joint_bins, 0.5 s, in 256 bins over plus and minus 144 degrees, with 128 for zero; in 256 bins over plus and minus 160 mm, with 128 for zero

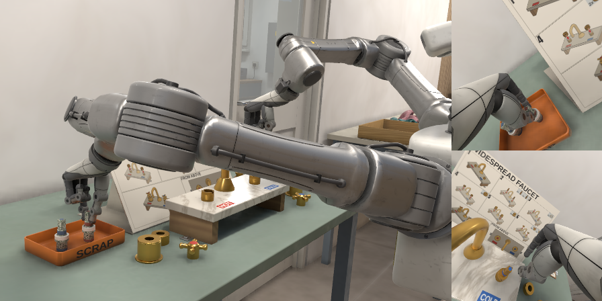R joints 113 63 -84 111 -99 78 -103, 570 -112 184, 5 -1 -100, 100 -5 5, 11, tips 15 31 134, 16 71 136, 7 46 76, -11 44 69. L joints 92 78 -90 91 -99 49 -139, 698 336 62, 5 0 -100, -100 -1 -5, 1, tips 16 -37 134, 17 -60 136, 7 -48 68, -11 -47 60. Torso joints 555. Base. Camera -112 996 428, 56 -80 -21, -81 -58 5

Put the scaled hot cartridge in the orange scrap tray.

123 133 126 120 127 120 115 29 128 128 128 128 128 128 127 129 130 128 128 129 128 128 127 128 128 128 128 0 128 128 128 128 128 128 128 128 128 128 128 128 129 128 128 128
